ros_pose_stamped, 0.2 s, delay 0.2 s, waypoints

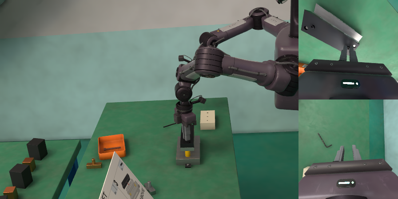R 627 -250 157, 58 -3 -81, 34 -90 28, 26. L 480 171 114, 0 0 -100, -68 73 0, 8. Base. Camera -62 1782 1053, 36 -84 -41, -93 -35 -9
right_pose: {position: {x: 0.6274, y: -0.2500, z: 0.1571}, orientation: {x: 0.928, y: 0.211, z: 0.295, w: 0.082}}
right_gripper: {position: 0.0256}
left_pose: {position: {x: 0.4795, y: 0.1711, z: 0.1137}, orientation: {x: 0.368, y: -0.930, z: 0.000, w: 0.000}}
left_gripper: {position: 0.0076}
base: {forward: 0.0000, left: 0.0000, turn_left: 0.000}

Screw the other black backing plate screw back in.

right_pose: {position: {x: 0.6275, y: -0.2506, z: 0.1567}, orientation: {x: 0.928, y: 0.213, z: 0.293, w: 0.081}}
left_pose: {position: {x: 0.4795, y: 0.1712, z: 0.1138}, orientation: {x: 0.368, y: -0.930, z: -0.001, w: 0.001}}
left_gripper: {position: 0.0146}
base: {forward: -0.0001, left: 0.0000, turn_left: -0.001}
